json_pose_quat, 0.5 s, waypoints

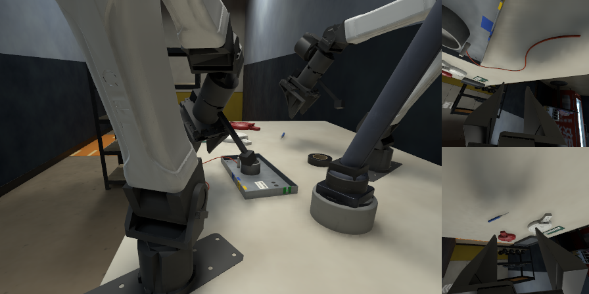R 320 -301 116, 58 4 -82, -16 98 -6, 75. L 278 112 69, 70 -7 -71, 2 100 -8, 42. Camera -164 385 241, 77 -57 -30, -60 -80 0
{"right": {"position": [0.320, -0.301, 0.116], "rotation": [0.303, -0.087, 0.949, -0.005], "gripper": 0.075}, "left": {"position": [0.278, 0.112, 0.069], "rotation": [0.376, -0.007, 0.926, -0.040], "gripper": 0.042}}

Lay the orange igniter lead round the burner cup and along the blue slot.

{"left": {"position": [0.290, 0.114, 0.013], "rotation": [0.341, 0.027, 0.940, -0.008], "gripper": 0.028}}
